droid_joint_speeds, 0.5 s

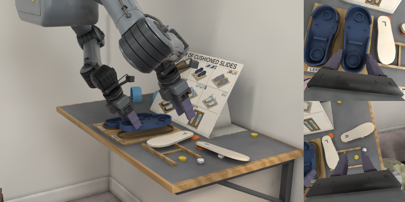R joints -26 63 -12 141 -44 -60 -78, 303 -283 960, 47 -1 -88, 0 -100 0, 42. L joints 42 16 -120 110 32 -92 -93, 259 -17 862, 53 0 -85, 0 -100 0, 70. Torso joints 540. Base. Camera -494 -1353 1361, 51 82 -26, 85 -53 1

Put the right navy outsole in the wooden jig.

[0.00, 0.00, 0.00, 0.00, 0.00, 0.00, 0.00, 0.56, -0.06, 0.02, 0.00, -0.10, -0.03, 0.13, -0.01, 0.37, 0.000, 0.000, 0.000, 0.000]
